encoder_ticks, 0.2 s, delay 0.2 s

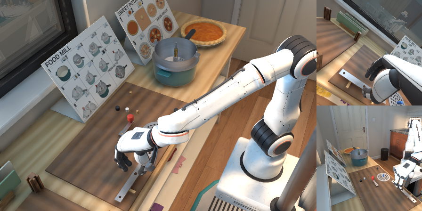R joints -51 -4 119 -55 54 60, 450 336 68, 1 0 -100, 100 1 1, 34, tips 21 39 176, 34 94 178, 9 94 178, -14 57 93, -31 56 85. Torso joints 368. Camera 67 851 999, 34 -63 -70, -88 -47 -1
1469,1998,3403,1426,2666,2726,34,21,39,176,34,94,178,9,94,178,-14,57,93,-31,56,85,368

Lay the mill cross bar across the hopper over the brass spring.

1475,2017,3438,1414,2616,2775,28,22,43,176,34,90,178,9,91,178,-14,57,93,-31,56,84,368
